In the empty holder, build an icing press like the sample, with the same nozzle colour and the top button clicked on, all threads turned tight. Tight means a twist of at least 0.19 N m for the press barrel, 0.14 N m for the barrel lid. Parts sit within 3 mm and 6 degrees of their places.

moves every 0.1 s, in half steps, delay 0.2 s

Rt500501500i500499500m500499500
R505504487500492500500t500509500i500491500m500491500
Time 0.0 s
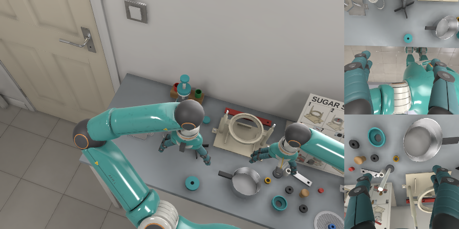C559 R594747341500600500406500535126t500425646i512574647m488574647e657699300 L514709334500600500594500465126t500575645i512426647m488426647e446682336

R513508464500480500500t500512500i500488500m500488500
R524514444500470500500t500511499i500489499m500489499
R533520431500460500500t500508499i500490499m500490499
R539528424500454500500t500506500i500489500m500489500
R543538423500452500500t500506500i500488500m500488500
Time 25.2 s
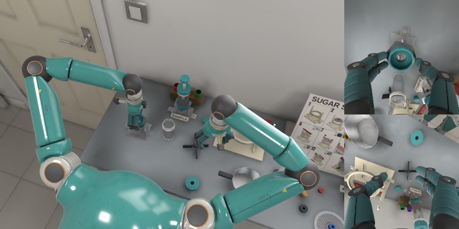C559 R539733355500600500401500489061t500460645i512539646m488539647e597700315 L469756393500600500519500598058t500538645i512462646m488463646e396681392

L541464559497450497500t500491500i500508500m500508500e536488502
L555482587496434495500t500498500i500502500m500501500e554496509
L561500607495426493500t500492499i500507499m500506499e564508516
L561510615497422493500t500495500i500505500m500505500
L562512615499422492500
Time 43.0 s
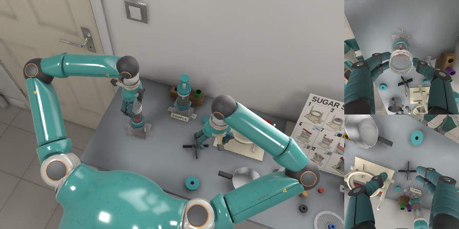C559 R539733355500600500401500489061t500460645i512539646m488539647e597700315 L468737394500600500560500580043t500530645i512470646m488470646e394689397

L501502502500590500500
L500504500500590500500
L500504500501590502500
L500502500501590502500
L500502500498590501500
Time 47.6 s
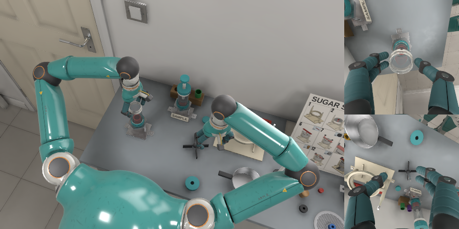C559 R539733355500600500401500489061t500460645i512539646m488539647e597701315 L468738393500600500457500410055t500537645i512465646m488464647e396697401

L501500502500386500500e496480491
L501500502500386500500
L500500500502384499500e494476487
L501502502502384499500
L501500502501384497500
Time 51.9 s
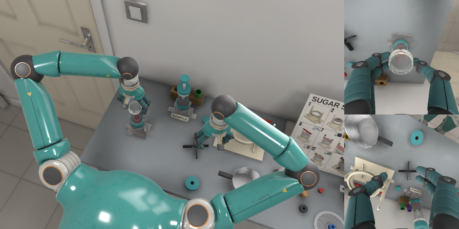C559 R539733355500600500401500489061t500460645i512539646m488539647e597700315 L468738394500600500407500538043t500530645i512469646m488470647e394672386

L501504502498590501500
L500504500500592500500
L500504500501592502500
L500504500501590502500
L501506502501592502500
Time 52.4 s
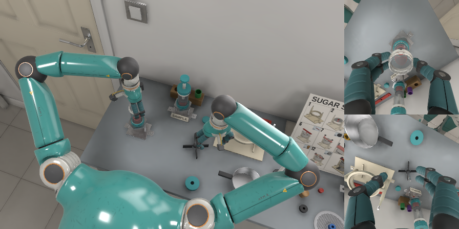C559 R539733355500600500401500489061t500460645i512539646m488539647e597700315 L468738394500600500467500594043t500530645i512469646m488470647e393678390

L500504500501592502500
L500504500501592502500
L500506500498590501500
L500504500498590501500
L500504500500590500500
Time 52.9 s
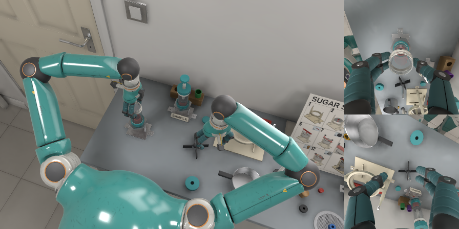C559 R539733355500600500401500489061t500460645i512539646m488539647e597700315 L469738394500600500555500583043t500530645i512469646m488470647e394684394

L500504500501592502500
L500504500501592502500
L500506500500592500500
L499504498500592500500
L498504501501590502500
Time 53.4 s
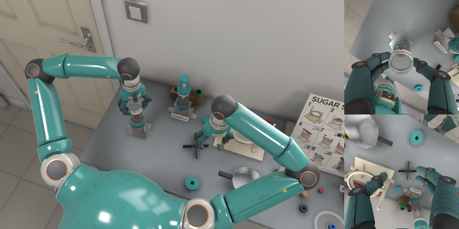C559 R539733355500600500401500489061t500460645i512539646m488539647e597700315 L469739393501600500599499514043t500530645i512469646m488470647e394690397

L500504500501590502500
L498504501498590501500
L498504501498590501500
L498504501501592502500
L500504500501592502500
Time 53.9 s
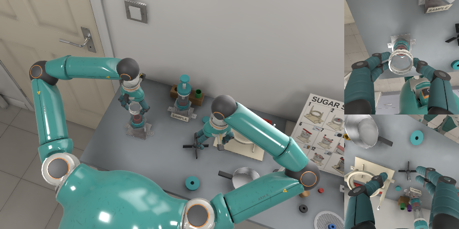C559 R539733355500600500401500489061t500460645i512539646m488539647e597700315 L468739393501600500582499443043t500530645i512469646m488470647e395694399

L498504501500592500500
L498504501498590501500
L498504501501592502500
L498504501501592502500
L498504501501592502500
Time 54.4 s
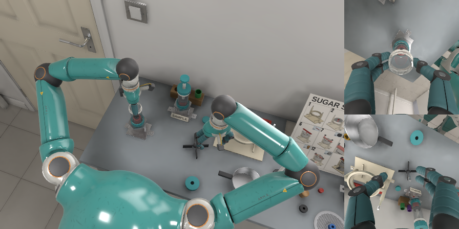C559 R539733355500600500401500489061t500460645i512539646m488539647e597700315 L468739393500600500503500400043t500530645i512469646m488470647e397701402

L498504501498590501500
L499504503498590501500
L499504503501592502500
L500504500501592502500
L500506500498588501500
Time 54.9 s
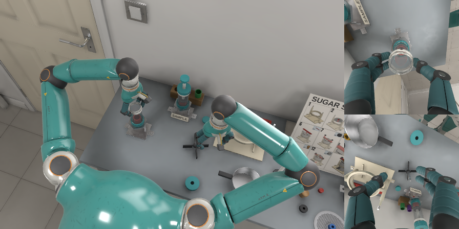C559 R539733355500600500401500489061t500460645i512539646m488539647e597700315 L468739393500600500428500431043t500530645i512469646m488470647e399707405

L500506500498580501500
L498504501501570502500
L500504500501558502500
L500504500499546503500
L500504500498534501500
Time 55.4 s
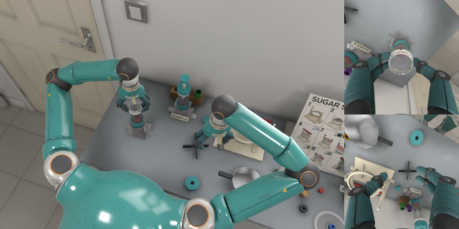C559 R539733355500600500401500489061t500460645i512539646m488539647e597700315 L468739394500600500400500493043t500530645i512469646m488470647e401712406

L498506501500524500500
L498504501500514500500
hold
hold
L500500500500500500500
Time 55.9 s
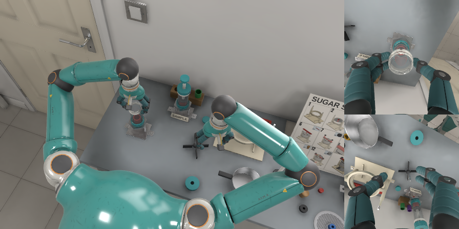C559 R539733355500600500401500489061t500460645i512539646m488539647e597700315 L468739394501600500401501511043t500530645i512469646m488470647e402713406

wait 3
R527500493500502500500t500504500i500496500m500496500 L500502500t500483495i500514497m500514497
R557498486501502502500t500512500i500488500m500488500 L500504500501502502500t500494499i500505499m500505499e495490498
R584500483499504503500t500512500i500488500m500488500 L499504498t500501500i500499500m500499500e489484496
R601502482499506503500t500512500i500488500m500488500 L499500498499498503500t500502500i500498500m500498500e489480496
R616502485500506504500t500503500i500498500m500498500 L500488500498478501500t500503500i500497500m500497500e482458488
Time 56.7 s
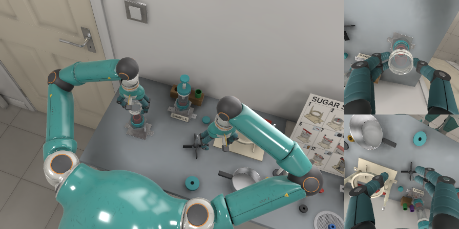C559 R547733353499600501401499490048t500467646i512532647m488532647e601702305 L468739394500600500401500511045t500531645i512468646m488470647e401711406

R624502484502506504500t500509497i500493498m500493498 L500474500500454500500t500504500i500496500m500496500e481434480
R627504482501506502500t500502500i500498500m500498500 L499460498502434499500t500505500m500496500e485428476
R626506485501506502500t500508498i500494499m500493499 L499456503501422497500i500496500m500496500e487436475
R623508486499506503500t500500501i500499501m500499501 L494468522499420498500t500506500i500495500m500494500e485458480
R618508486499504503500t500504500i500497500m500497500 L489486540499420498500e479468481
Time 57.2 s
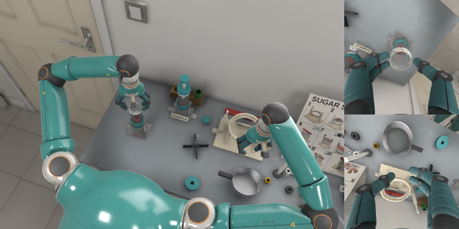C559 R579733349495600500400495496028t500478645i512523646m488523646e602702280 L468733394499600500403500474055t500536645i512464646m488465647e397696401

R604512488500504500500t500510497i500491498m500491498 L478514549500418500500e469482483
R588516488500504500500t500498501i500500501m500500501 L469536550500416500500e462500488
R565522489500504500500i500502501m500502501 L463546551500416500500e460514493
R543526494 L460548550500418500500e460518493
R523518497500502500500 L460548550500418500500e462518492
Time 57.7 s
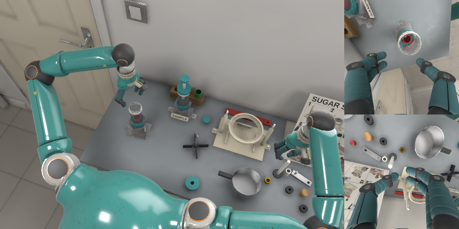C559 R607737345492600500400492500018t500483644i512518646m488518646e601702274 L462735405500600499449499414064t500541645i512460646m488460647e389694397

L460548550500416500500e466518493
R500500500 L463544551502416499500e471516493
L466546552502416499500e476516495
L469546555500416500500e484516498
L472546556500418500500
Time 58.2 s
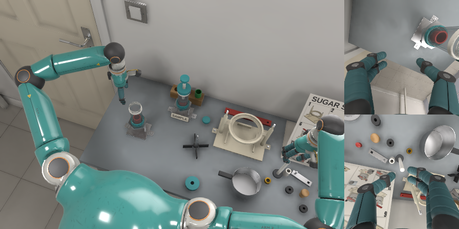C559 R611740344492600500400492501025t500478646i512521647m488520647e601702274 L452747418501600499524499403064t500541645i512460646m488460647e381698396

L476546556500418500500
L481544558500420500500
L490536552500430500500
L495528544503444501500
L500514524503466501500
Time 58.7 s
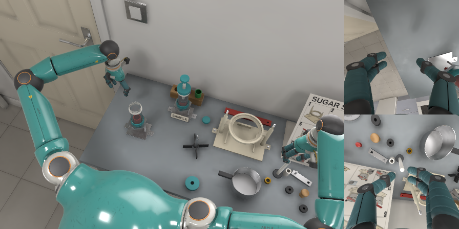C559 R611740344492600500400492501025t500478646i512521647m488520647e601702274 L446760433501600499584499446064t500541645i512460646m488460647e381703397

L501504508
hold
hold
R499520498
R498540496t500504500i500496500m500495500
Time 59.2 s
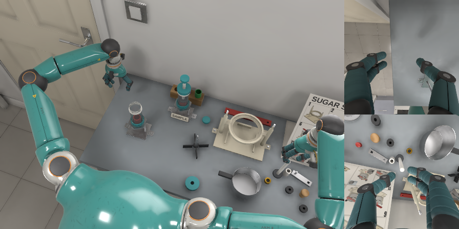C559 R611740344492600500400492501025t500478646i512521647m488520647e601702274 L446762438501600500594499465064t500541645i512460646m488460647e382704398

R500544496t500505500i500495500
R502534499t500505500i500495500
R500520500t500506498i500496498m500495498
Rt500501500i500499500m500499500
hold
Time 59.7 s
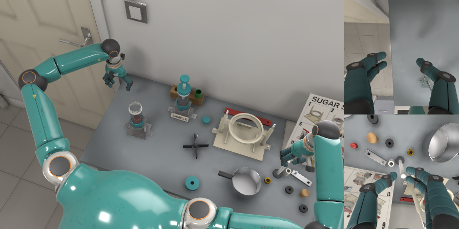C559 R611748344492600500400492501017t500482646i512516647m488516647e600702271 L446762438501600500593499464064t500541645i512460646m488460647e382704398

Rt500499501
Rt500503500i500497500m500496500
Rt500505500i500495500m500495500
Rt500505500i500495500m500495500
Rt500505500i500495500m500495500
Rt500505500i500495500m500495500
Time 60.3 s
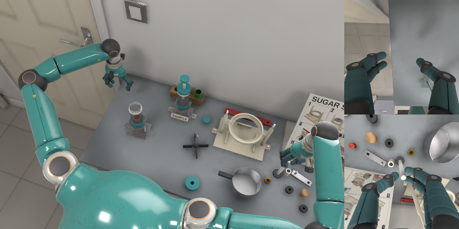C559 R611749344492600500400492501008t500487645i512512647m488512647e600702271 L446762438501600500593499464064t500541645i512460646m488460647e382704398

Rt500499500i500495500m500499500
Rt500499500i500495500m500500499
Rt500505498i500499499m500495498
R500500500t500508497
R500490500t500506498
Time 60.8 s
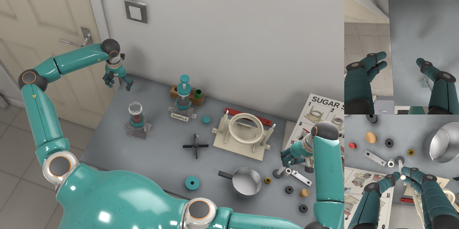C559 R611749344492600500400492501003t500488646i512507647m488510647e600702271 L446762438501600500593499464064t500541645i512460646m488460647e382704398

R498474501i500499499
R493454503500502500500i500498499
R481440506500506500500m500495498
R458428514500508500500
R441426519500508500500
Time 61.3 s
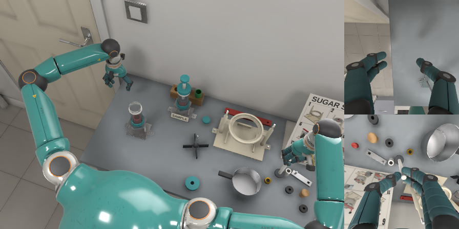C559 R610742344492600500400492502001t500491645i512508646m488510647e601702273 L446762438501600500593499464064t500541645i512460646m488460647e382704398

R439442520500508500500 L498500501
R447460518498506501500t500505498i500498499m500494498
R452470516498506501500
R452472516500506500500i500497499e498488527
R436466523501506502500e494474531
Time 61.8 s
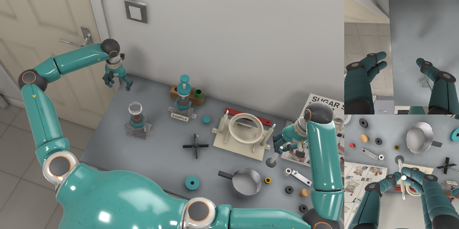C559 R597727349492600501401492509001t500491645i512508646m488510647e602703281 L445762438501600500593499464064t500541645i512460646m488460647e382704398

R415458530501508502500e491468545
R400458536500510500500e489468559
R392460538500510500500i500499500
R390464539499510503500
R388466539499512503500
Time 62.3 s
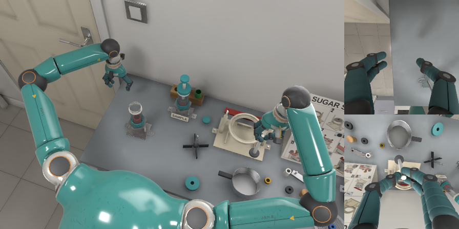C559 R575716357493600502402493517000t500491645i512507646m488509647e600695296 L445762438501600500593499464064t500541645i512460646m488460647e382704398

R387468540501512502500e464464579
R386472538500512500500e456460575
R386474538500512500500e449460574
R387476540501512502500e443462575
R387478540501510502500e435464572
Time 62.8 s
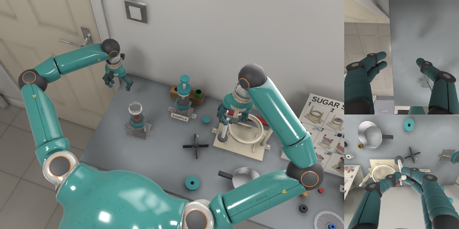C559 R544708367493600502404493527000t500491645i512507646m488509647e589685318 L445762438500600500593500464064t500541645i512460646m488460647e382704398

R387480540501510502500e427464568
R386480538500512500500e419466565
R384480539501512502500e412466560
R384482539501510502500e406470554
R386484538501510502500e401472547
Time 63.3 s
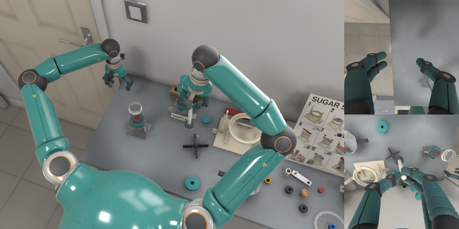C559 R514702378493600503408493537000t500491645i512507646m488509647e568675337 L446762438501600500593500464064t500541645i512460646m488460647e382704398

R388484537500512500500e397476540
R393486535500512500500e395482534
R403490533501510502500e403488527
R415492530503508501500
R431496523503506501500
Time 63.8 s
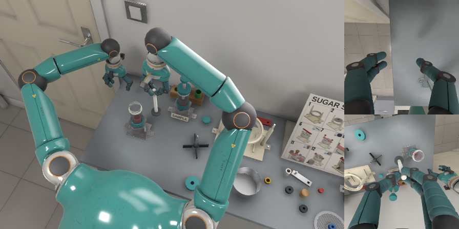C559 R483698388494600503412493547000t500491645i512507646m488509647e541670347 L445762438501600500593499464064t500541645i512460646m488460647e382704398

R447508518500504500500
R468508512
R486504504503502501500
hold
hold
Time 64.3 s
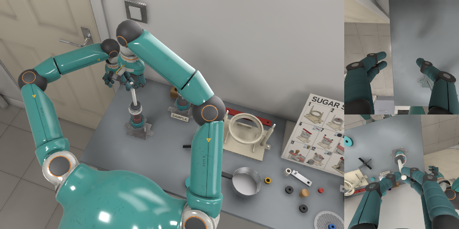C559 R469699393494600503414493550000t500491645i512507646m488509647e528670350 L445762438501600500593499464064t500541645i512460646m488460647e382704398

R501502502
R499510509
R499518513
R499514509
hold
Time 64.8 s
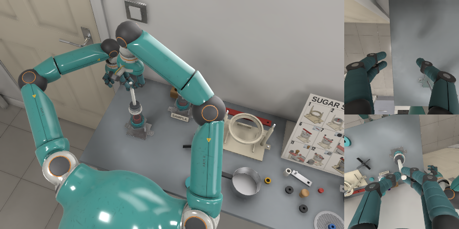C559 R469700394493600505414492551000t500491645i512507646m488509647e528671350 L445762438501600500593499464064t500541645i512460646m488460647e382704398

R500500500
hold
hold
R500502500
R499504498
R499506498
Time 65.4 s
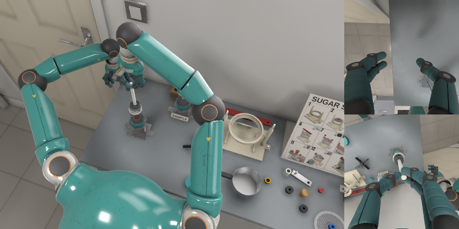C559 R469701395493600505414492551000t500491645i512507646m488509647e528672351 L445762438501600500593499464064t500541645i512460646m488460647e382704398

R499508498
R500510500
R500510500
hold
hold
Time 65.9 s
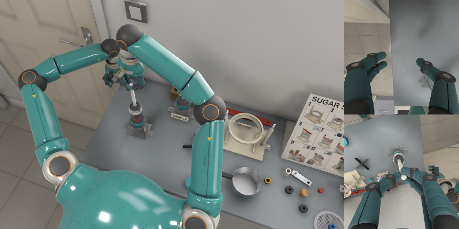C559 R469703395493600505414492551000t500491645i512507646m488509647e529673351 L445762438501600500593499464064t500541645i512460646m488460647e382704398

hold
R502520499e509502501
R502540499e522508501
R504554498501500502500
R503560497503500503500
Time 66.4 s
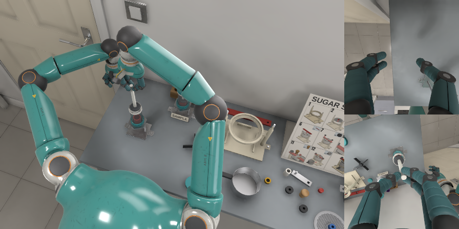C559 R469707395493600505414492551000t500491645i512507646m488509647e532673352 L445762438501600500593499464064t500541645i512460646m488460647e382704398

R503556497503500503500
R502546499
R502534499501500502500
R502524499
Ri500498499m500493497
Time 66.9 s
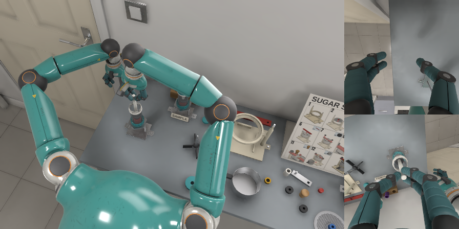C559 R469720394491599507414489551000t500491645i512507646m488509647e538678354 L446762438501600500593499464064t500541645i512460646m488460647e382704398

R500504500t500505498i500497499m500494498
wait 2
Rt500503498i500499499m500496498
Rt500498500i500503500m500500499
Rt500492500i500508500m500506499
Rt500491501i500510501m500507500
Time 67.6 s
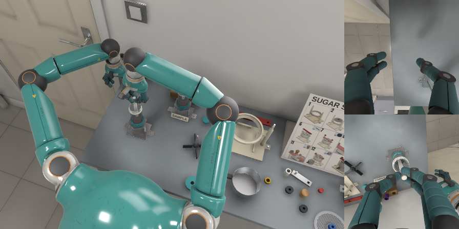C559 R470722394491599507414488550000t500491645i512507646m488509647e540679354 L445762438501600500593499464064t500541645i512460646m488460647e382704398

Ri500509501m500508500
Rm500504500
Ri500501500
hold
hold
hold
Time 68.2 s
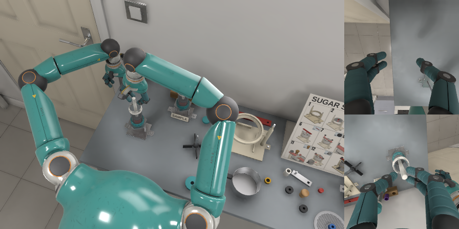C559 R470723394491599507414489550018t500482646i512517647m488517646e539679354 L445762438501600500593499464064t500541645i512460646m488460647e382704398

R500482500
R500454500
R510440493500512500500t500492500i500508500m500508500e493468479
R530442483499536498500t500486500i500513500m500513500e511462469
R556454474497558499500i500512500e536464463
R583472471495572498500e559470455
